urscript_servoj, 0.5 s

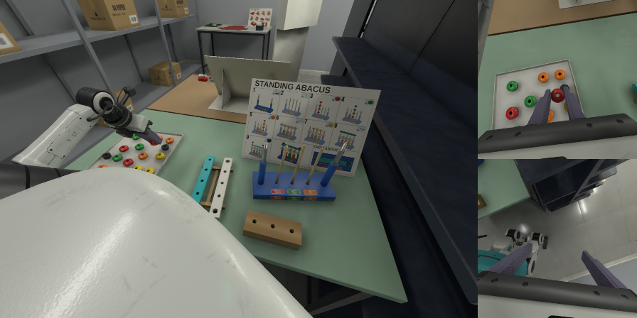R joints -15 100 58 129 -53 115 -127, 250 -340 287, 0 0 -100, 0 -100 0, 128. L joints 134 133 -112 106 -118 78 5, 270 691 65, 43 27 -86, 52 -85 -1, 33. Torso joints 341. Base. Head 46 44. Camera 127 59 494, 50 52 -69, 72 -70 0
servoj([-0.2659, 1.7373, 1.0148, 2.2454, -0.9283, 2.0077, -2.2125]) # right
rq_move(0) # right
servoj([2.3320, 2.3289, -1.9520, 1.8444, -2.0651, 1.3667, 0.0857]) # left
rq_move(190) # left
set_torso([0.341])
set_base([0.000, 0.000, 0.0000])
set_head([0.8004, 0.7680])

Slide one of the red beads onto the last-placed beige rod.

servoj([-0.2650, 1.7390, 1.0157, 2.2425, -0.9261, 2.0087, -2.2129]) # right
servoj([2.3662, 2.2061, -2.0423, 2.1560, -2.1139, 1.5237, 0.4980]) # left
rq_move(254) # left
set_torso([0.339])
set_base([0.000, 0.000, -0.0004])
